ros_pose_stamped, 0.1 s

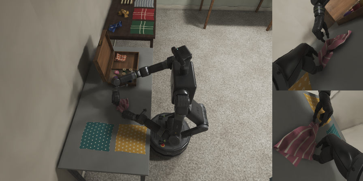R 573 45 837, 20 5 -98, -27 96 -1, 16, tips 15 25 125, 15 69 126, 6 43 75, -10 40 66, -21 39 60. L 477 170 828, 45 -22 -87, -78 38 -50, 22, tips 15 -21 124, 15 -72 126, 7 -44 74, -10 -40 66, -21 -39 59. Base. Camera 286 1060 2336, 6 -62 -78, -100 -7 -2
right_pose: {position: {x: 0.5727, y: 0.0453, z: 0.8375}, orientation: {x: -0.138, y: 0.985, z: 0.010, w: 0.104}}
right_gripper: {position: 0.0158}
right_thumb: {thumb_x: 0.0146, thumb_y: 0.0251, thumb_z: 0.1246}
right_index: {index_x: 0.0150, index_y: 0.0686, index_z: 0.1257}
right_middle: {middle_x: 0.0059, middle_y: 0.0432, middle_z: 0.0747}
right_ring: {ring_x: -0.0096, ring_y: 0.0401, ring_z: 0.0661}
right_little: {little_x: -0.0213, little_y: 0.0389, little_z: 0.0595}
left_pose: {position: {x: 0.4769, y: 0.1698, z: 0.8277}, orientation: {x: -0.513, y: 0.819, z: -0.219, w: 0.136}}
left_gripper: {position: 0.0224}
left_thumb: {thumb_x: 0.0151, thumb_y: -0.0206, thumb_z: 0.1241}
left_index: {index_x: 0.0147, index_y: -0.0723, index_z: 0.1258}
left_middle: {middle_x: 0.0066, middle_y: -0.0438, middle_z: 0.0739}
left_ring: {ring_x: -0.0097, ring_y: -0.0401, ring_z: 0.0661}
left_little: {little_x: -0.0215, little_y: -0.0388, little_z: 0.0591}
base: {forward: 0.0000, left: 0.0000, turn_left: 0.000}

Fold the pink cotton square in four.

right_pose: {position: {x: 0.5727, y: 0.0452, z: 0.8322}, orientation: {x: -0.139, y: 0.985, z: 0.011, w: 0.105}}
right_gripper: {position: 0.0161}
right_thumb: {thumb_x: 0.0144, thumb_y: 0.0246, thumb_z: 0.1248}
right_index: {index_x: 0.0147, index_y: 0.0690, index_z: 0.1257}
right_middle: {middle_x: 0.0058, middle_y: 0.0432, middle_z: 0.0747}
right_ring: {ring_x: -0.0096, ring_y: 0.0401, ring_z: 0.0662}
right_little: {little_x: -0.0213, little_y: 0.0390, little_z: 0.0598}
left_pose: {position: {x: 0.4768, y: 0.1695, z: 0.8278}, orientation: {x: -0.513, y: 0.819, z: -0.219, w: 0.137}}
left_thumb: {thumb_x: 0.0153, thumb_y: -0.0207, thumb_z: 0.1241}
left_index: {index_x: 0.0146, index_y: -0.0724, index_z: 0.1258}
left_ring: {ring_x: -0.0097, ring_y: -0.0401, ring_z: 0.0662}
left_little: {little_x: -0.0210, little_y: -0.0389, little_z: 0.0589}
base: {forward: 0.0000, left: -0.0001, turn_left: 0.000}
